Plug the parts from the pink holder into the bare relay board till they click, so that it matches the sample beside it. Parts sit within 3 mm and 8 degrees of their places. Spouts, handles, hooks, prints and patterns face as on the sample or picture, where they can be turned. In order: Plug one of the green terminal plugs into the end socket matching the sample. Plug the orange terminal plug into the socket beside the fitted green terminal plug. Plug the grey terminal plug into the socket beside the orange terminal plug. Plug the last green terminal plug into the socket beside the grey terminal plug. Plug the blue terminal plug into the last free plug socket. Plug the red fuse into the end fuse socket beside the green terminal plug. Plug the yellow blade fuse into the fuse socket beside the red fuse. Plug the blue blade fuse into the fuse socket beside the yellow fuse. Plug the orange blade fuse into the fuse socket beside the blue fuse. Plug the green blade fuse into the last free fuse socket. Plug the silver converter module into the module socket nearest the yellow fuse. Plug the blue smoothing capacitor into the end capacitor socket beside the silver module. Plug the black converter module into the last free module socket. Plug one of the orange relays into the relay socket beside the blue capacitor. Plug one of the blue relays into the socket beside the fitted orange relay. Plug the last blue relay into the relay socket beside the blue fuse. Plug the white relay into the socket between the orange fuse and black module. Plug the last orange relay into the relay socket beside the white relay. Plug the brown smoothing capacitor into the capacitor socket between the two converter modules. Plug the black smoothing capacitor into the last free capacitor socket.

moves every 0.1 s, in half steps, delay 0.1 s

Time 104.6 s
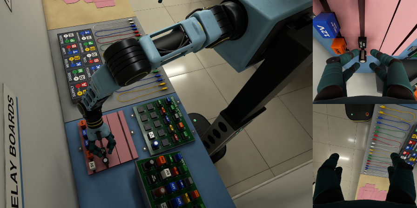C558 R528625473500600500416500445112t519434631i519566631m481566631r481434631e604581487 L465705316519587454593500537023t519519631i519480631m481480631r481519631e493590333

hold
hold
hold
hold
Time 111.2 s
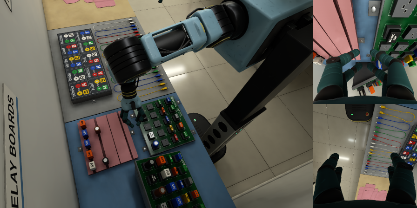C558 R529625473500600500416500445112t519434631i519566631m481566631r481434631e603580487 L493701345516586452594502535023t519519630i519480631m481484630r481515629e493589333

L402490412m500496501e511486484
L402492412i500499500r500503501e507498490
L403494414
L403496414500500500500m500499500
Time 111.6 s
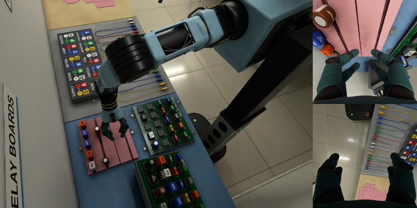C558 R529625473500600500416500445112t519434631i519566631m481566631r481434631e604581487 L475699330517586453593501536026t519521631i519479631m481480631r481521631e495585331

L404500416
L407504419500500500500
L424508431
L442512447501500502500
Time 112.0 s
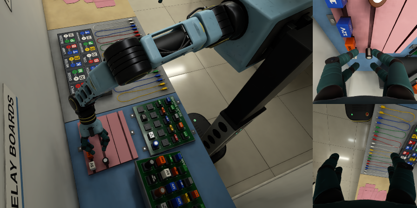C558 R528625473500600500416500445112t519434631i519566631m481566631r481434631e604581487 L458700315518586453593500536027t519521631i519479631m481479631r481521631e493589333

L467510469
hold
hold
hold
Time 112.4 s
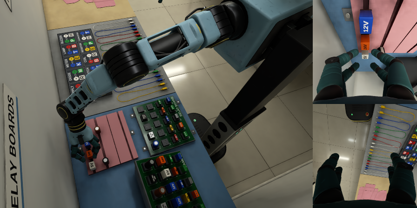C558 R528625473500600500416500445112t519434631i519566631m481566631r481434631e604580487 L452701310518587454593500536027t519521631i519478631m481479631r481521631e492595336

hold
L504512500
L504522500500498500500
L504528500
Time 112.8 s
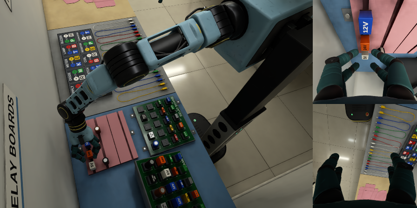C558 R529625473500600500416500445112t519434631i519566631m481566631r481434631e604580487 L452703310518587454593500536027t519521631i519478631m481479631r481521631e492595336

L504524500
L504518500
hold
L502502499500498500500
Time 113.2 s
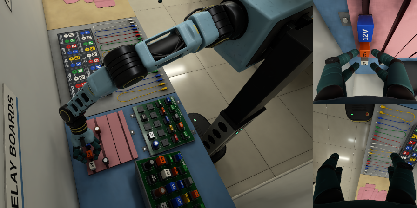C558 R528625473500600500416500445112t519434631i519566631m481566631r481434631e604580487 L452707310518587454593500537027t519521631i519478631m481479631r481521631e491599338

Lt500495500i500504500m500504500r500496500
hold
L504494500i500504500m500504500r500496500
L504486500t500496499i500506499m500505499r500494499
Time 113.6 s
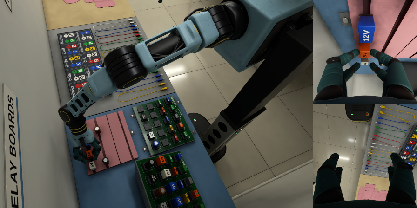C558 R529625473500600500416500445112t519434631i519566631m481566631r481434631e604580487 L452707310519587454592500538020t519517631i519481631m481482631r481518631e491600338

L506474499t500486494i500521491m500521491r500479491
L517454503t500477488i500534481m500533481r500467481
L536436508t500479489i500531482m500527484r500474484
L568432516t500482492i500528486m500515492r500485492
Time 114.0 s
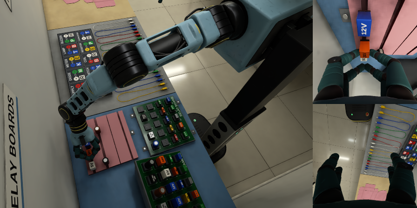C558 R528625473500600500416500445112t519434631i519566631m481566631r481434631e604581487 L453702310519587454593500538015t519514630i519484630m481495626r481505626e492596336

L597438521500500500500t500485494i500525488m500512494r500488494
L619452526t500487495i500523490m500510495r500490495
L628462528500500500500t500488496i500521491m500509496r500491496e535428471
L632472531t499489496i500519492m500507497r500493497
